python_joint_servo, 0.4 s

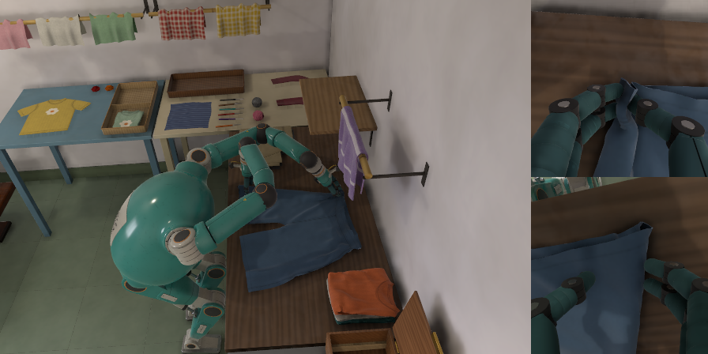R joints 143 8 -74 84 107 -90 24, 312 212 821, -7 0 -100, 13 99 -1, 50, tips 0 -34 146, 12 33 146, -12 33 147. L joints 117 61 -68 92 -117 77 -29, 708 153 812, 57 0 -82, 1 -100 1, 1, tips 0 14 145, 12 -4 146, -12 -4 146. Torso joints 255. Base. Camera 398 -1233 2170, 0 74 -67, 100 -4 -5
right.servo_j([2.501, 0.144, -1.287, 1.460, 1.875, -1.564, 0.421])
right.gripper.move(0.050)
right.move_thumb(0.000, -0.034, 0.146)
right.move_index(0.012, 0.033, 0.146)
right.move_middle(-0.012, 0.033, 0.147)
left.servo_j([2.043, 1.062, -1.189, 1.611, -2.035, 1.340, -0.504])
left.gripper.move(0.001)
left.move_thumb(0.000, 0.014, 0.145)
left.move_index(0.012, -0.004, 0.146)
left.move_middle(-0.012, -0.004, 0.146)
torso.move(0.255)
base.move(0.000, 0.000, 0.000)

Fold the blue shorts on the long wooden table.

right.servo_j([2.486, 0.144, -1.313, 1.518, 1.820, -1.521, 0.466])
right.move_thumb(0.000, -0.035, 0.146)
right.move_index(0.012, 0.033, 0.147)
left.gripper.move(0.000)
left.move_thumb(0.000, -0.007, 0.135)
left.move_index(0.012, 0.011, 0.138)
left.move_middle(-0.012, 0.012, 0.138)
